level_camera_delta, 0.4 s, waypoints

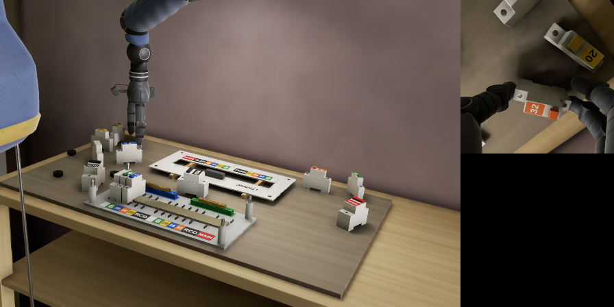R -258 542 1653, 0 100 0, -28 0 96, 71, tips 0 -39 179, 15 56 178, -15 52 179. Base. Camera 598, 3 33 94, 100 -8 0

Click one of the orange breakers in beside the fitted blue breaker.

R509436462500475500485t500518497i500500500m500473497 B500500500
